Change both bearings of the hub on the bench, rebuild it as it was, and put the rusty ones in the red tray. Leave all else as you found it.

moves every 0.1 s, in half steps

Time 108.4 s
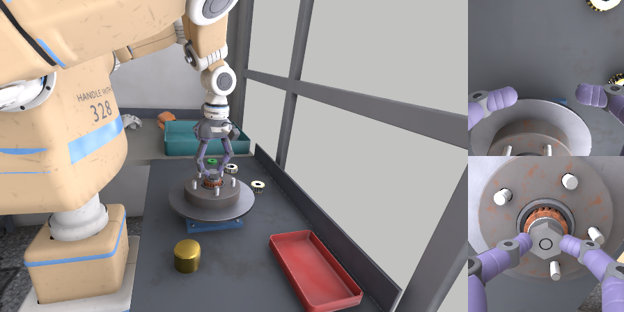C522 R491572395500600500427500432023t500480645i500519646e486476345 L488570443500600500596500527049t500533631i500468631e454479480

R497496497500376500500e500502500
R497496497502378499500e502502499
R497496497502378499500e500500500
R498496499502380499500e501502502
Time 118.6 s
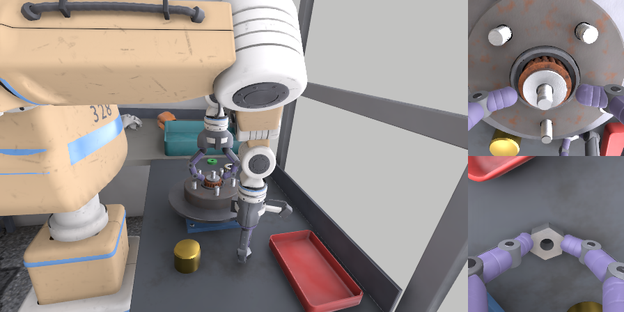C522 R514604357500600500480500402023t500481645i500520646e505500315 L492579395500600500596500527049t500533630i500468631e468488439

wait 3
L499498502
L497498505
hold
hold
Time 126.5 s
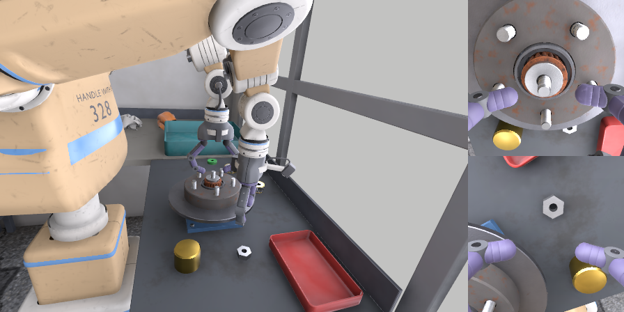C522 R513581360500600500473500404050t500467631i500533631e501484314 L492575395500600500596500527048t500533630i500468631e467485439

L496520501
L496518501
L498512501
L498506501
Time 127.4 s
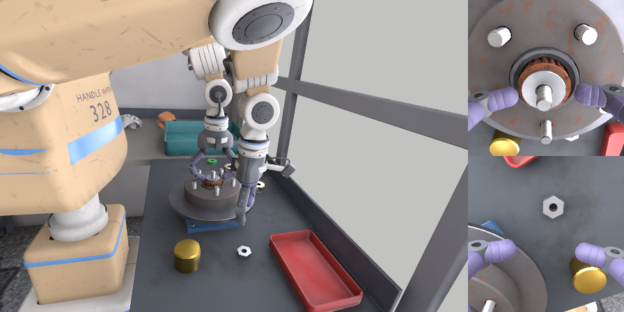C522 R513581360500600500473500404050t500467631i500533631e501484314 L492579395500600500596500527044t500531630i500470631e468488439

Li500505500
Lt500494500i500505500
L496500501i500505500
Lt500495500i500505500
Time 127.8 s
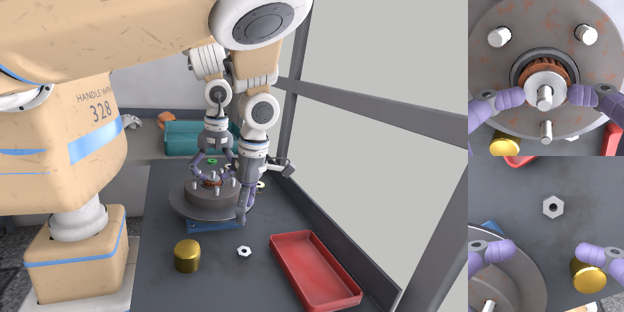C522 R513581360500600500473500404050t500467631i500533631e501484314 L492580395500600500596500527033t500525630i500475631e468488439

L497502503t500499500i500499500
Lt500499498i500504498
Lt500497498i500508497
Lt500499499i500506498
L498500501t500498500i500506499
L498498501
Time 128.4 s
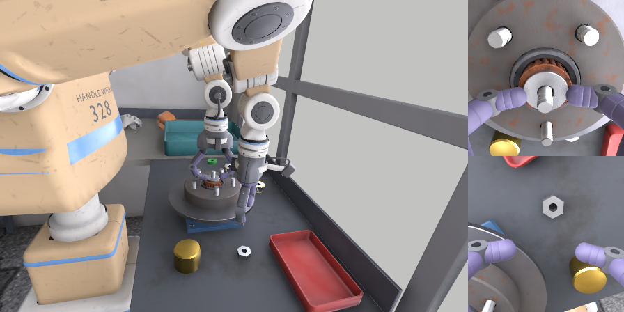C522 R513581360500600500473500404050t500467631i500533631e501484314 L492580395500600500596500527032t500525629i500476630e468488439

L499492502
L499484502
L498480501
L498476501t500497499i500507498
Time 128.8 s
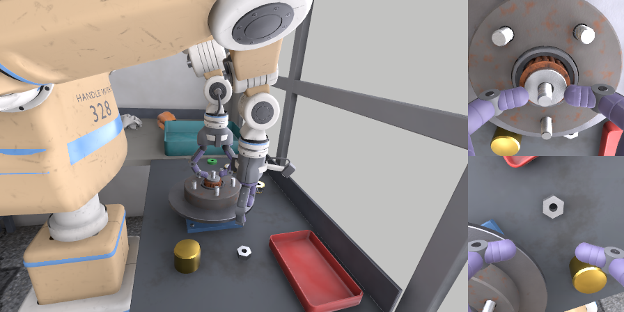C522 R513581360500600500473500404050t500467631i500533631e501484314 L492577396500600500596500527027t500523629i500480630e468487439

L498476501t500497499i500507497
L498476501t500496499i500506498
L498476501t500498501i500502502
R496496501 L496476501t500497502i500502503
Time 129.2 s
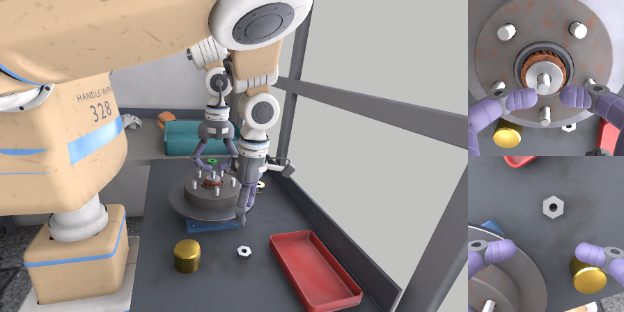C522 R513581360500600500473500404050t500467631i500533631e501484314 L492573395500600500596500527018t500519629i500485629e467484440

R497496503 L496482501t500497501i500502502
R497496503 Lt500496501i500504501
Lt500496500i500505500
Lt500496500i500505500
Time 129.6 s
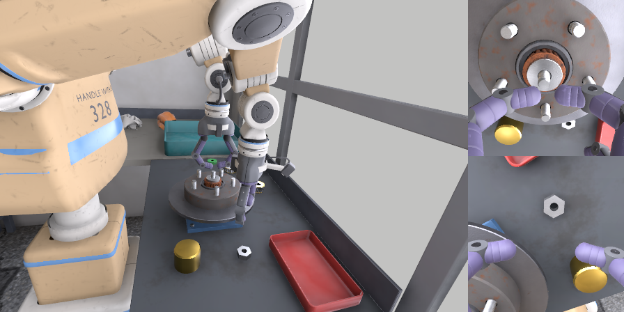C522 R512581361500600500473500404050t500467631i500533631e501484314 L492571396500600500596500527010t500515630i500489631e466483440

Lt500496500i500505500
Lt500496500i500505500
Lt500496500i500505500
Lt500499500i500501500
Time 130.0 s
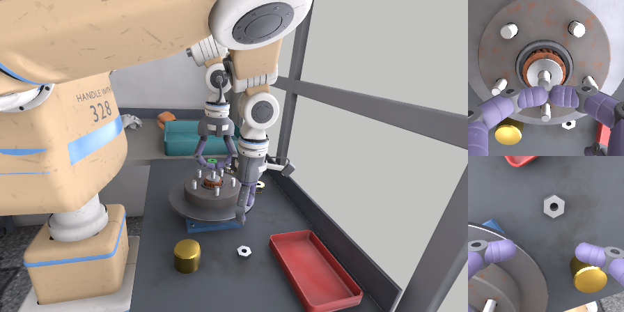C522 R512581361500600500473500404050t500467631i500533631e501484314 L492571395500600500596500527000t500511630i500494631e466483440

L496496501t500513500i500483500
Lt500522500i500474500
L498498501i500476500
L499504502
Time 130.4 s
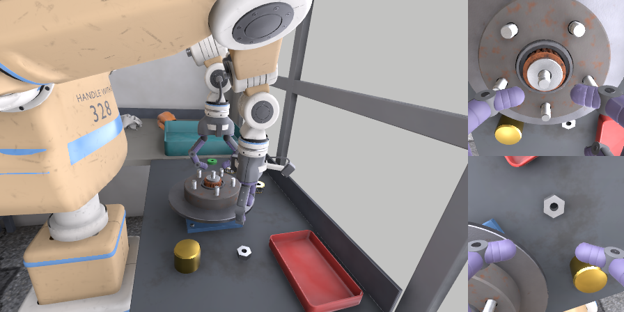C522 R512581361500600500473500404050t500467631i500533631e501484314 L492571395500600500596500527038t500529631i500474631e466483440

L496510501
L496514501
L496516501
L496518501
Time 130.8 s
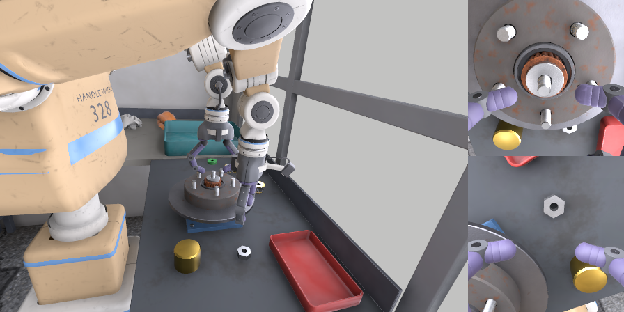C522 R512581361500600500473500404050t500467631i500533631e501484314 L492575396500600500596500527048t500532630i500468631e467485440

L496518501
L496518501
L497514503
L496512501
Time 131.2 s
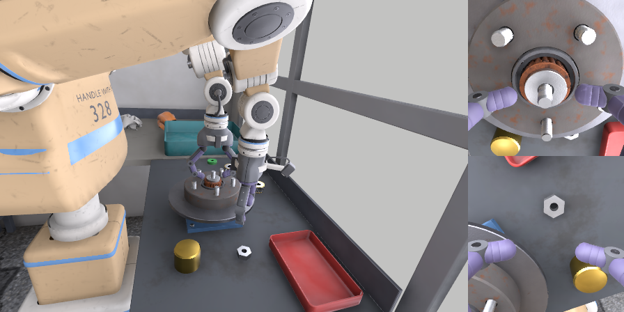C522 R512581361500600500473500404050t500467631i500533631e501484314 L492579396500600500596500527048t500532630i500468631e468487440

L498506501
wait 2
Li500501500
Lt500496500i500505500
L500498500
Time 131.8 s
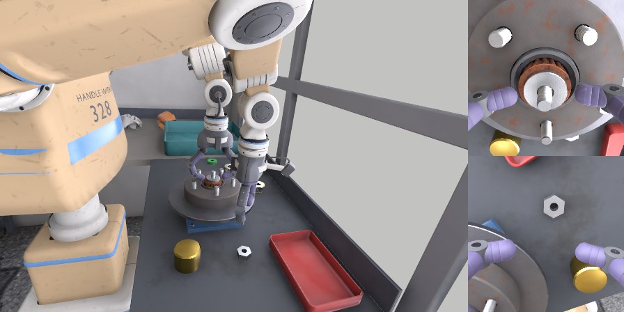C522 R512581361500600500473500404050t500467631i500533631e501484314 L492579395500600500596500527046t500532630i500469631e468488439

Li500505500
Lt500494500i500505500
Li500505500
L496500501i500505500
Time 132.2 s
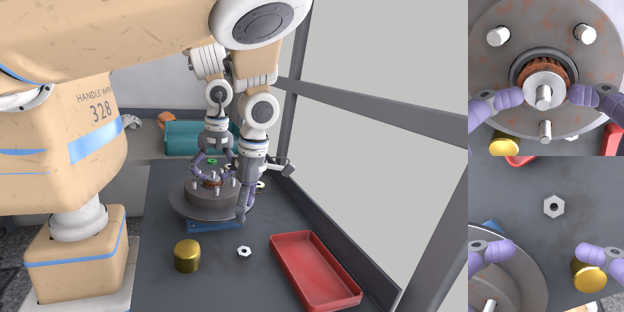C522 R512581361500600500473500404050t500467631i500533631e501484314 L492580395500600500596500527034t500525630i500474631e468488439

Lt500498500i500500499
L499502502t500501499i500503499
L499502502t500499498i500506497
hold
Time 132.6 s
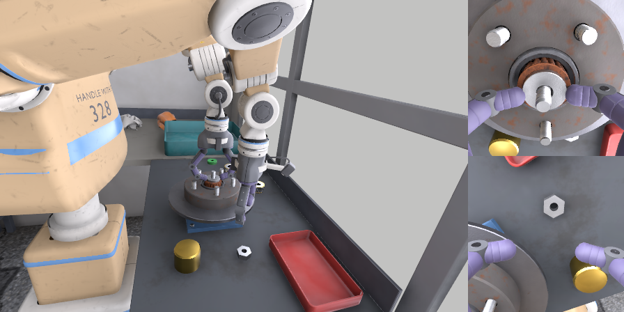C522 R512581361500600500473500404050t500467631i500533631e501484314 L492580395500600500596500527033t500525629i500475630e468489439

L499496502i500506499
L499494502
hold
L499496502t500499500
Lt500498500i500506498
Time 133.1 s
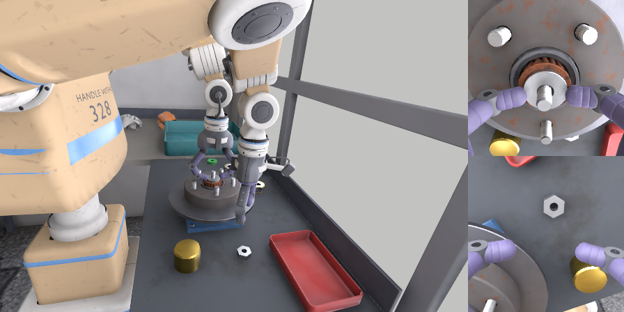C522 R512581361500600500473500404050t500467631i500533631e501484314 L492579395500600500596500527031t500524629i500476630e468488439

hold
hold
L496498501
hold
L496500501
L496504501
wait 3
L496500501
L496496501
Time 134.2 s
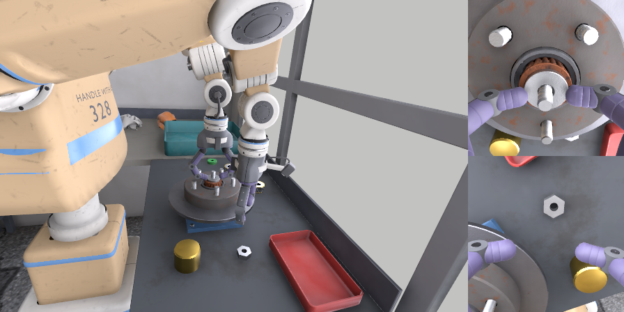C522 R512581361500600500473500404050t500467631i500533631e501484314 L492579395500600500596500527031t500524629i500477630e468488439

L496494501
L496492501
L496488501t500496499i500506498
L496488501
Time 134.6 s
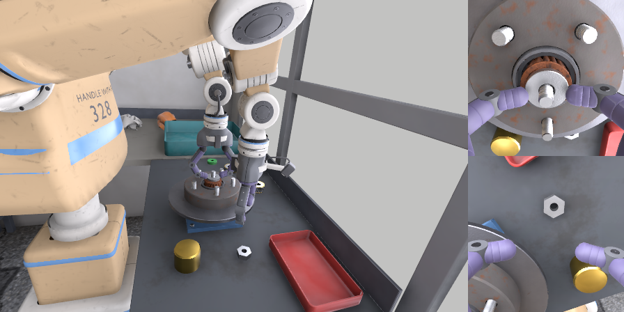C522 R512581361500600500473500404050t500467631i500533631e501484314 L492578395500600500596500527031t500525630i500478630e468488440

L497490503t500495498i500507498
Lt500494498i500508497
Li500510497
L498498501t500493497i500511495
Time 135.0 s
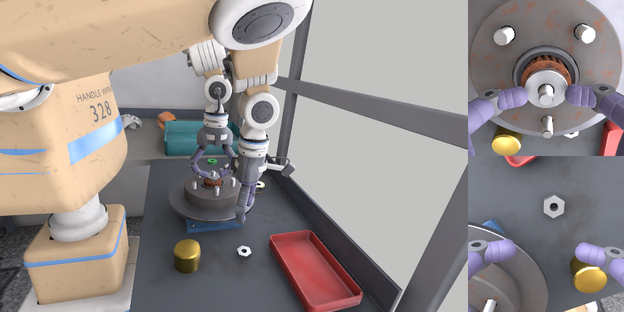C522 R512581361500600500473500404050t500467631i500533631e501484314 L492577395500600500596500527030t500524630i500477631e468487440

hold
Lt500492496i500513494
L496490501
L496482501
L496478501
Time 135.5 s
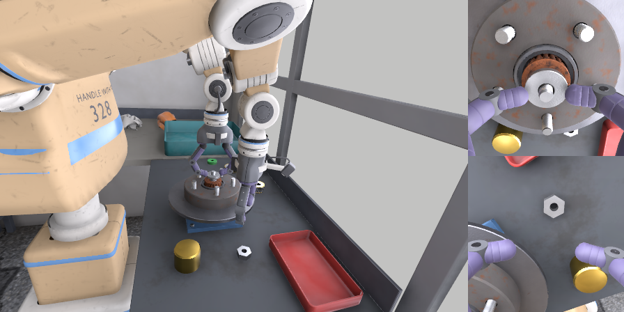C522 R512581361500600500473500404050t500467631i500533631e501484314 L492576395500600500596500527030t500524630i500477631e467486440

L496478501
L498478501
R496496501 L498476501
R493492506500502500500 L498470501
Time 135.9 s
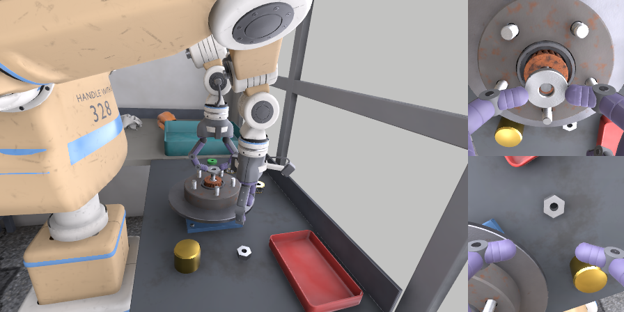C522 R512581361500600500473500404050t500467631i500533631e501484314 L492572395500600500596500527030t500524630i500477631e467484440

R489486514500506500500 L497466505
R484478523500520500500 L504474520
R477470536500536500500 L511488538
R470464548500546500500 L518502555
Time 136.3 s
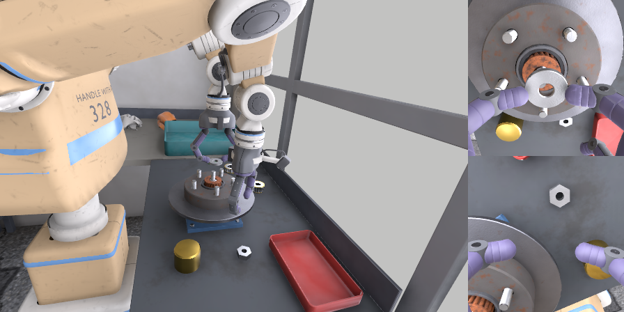C522 R510577365500600500461500408050t500467631i500533631e501483317 L493567399500600500596500527030t500524630i500477631e466481443

R462462557500548500500 L523512564500498500500
R464468554498546501500 L521516565
R467476551498546501500 L520516561
R462480557500550500500e480492554 L518518553
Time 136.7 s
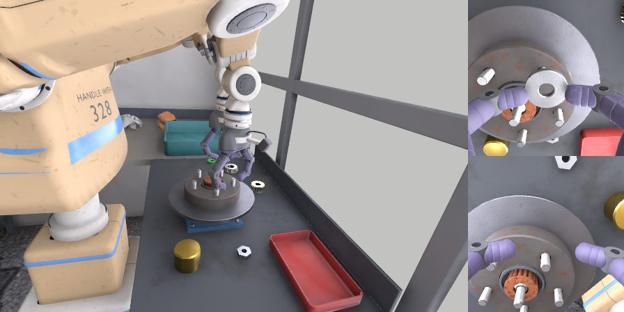C522 R503571376500600500433499426050t500467631i500533631e498481326 L498571412500600500596500528030t500524630i500477631e466483452

R455482567500556500500e473490564 L518520549500498500500
R452484572500560500500e468494570 L521532558
R454488570500558500500 L525546572
R466496554500546500500 L529560579
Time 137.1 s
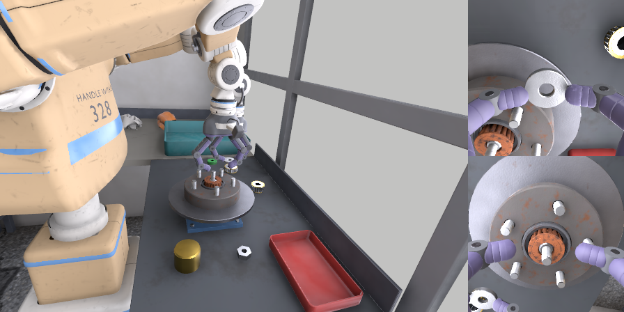C522 R495568390500600500409500459050t500467631i500533631e492480339 L503578424499600500596501529030t500524630i500477631e466487458

R475506536502534499500 L530568583501498498500
R485524519502518499500e494516523 L531570585501496498500
R492538507 L529566579
R496546499 L527560571
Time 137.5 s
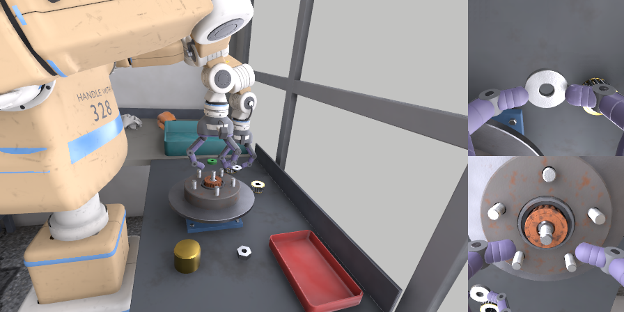C522 R491571396500600500404500473050t500467631i500533631e490483345 L509591439500600500595500530030t500524630i500477631e467497464

R498548499 L520550555
R499542498 L515544537
R499530496 L508540521
R499516496 L502536508
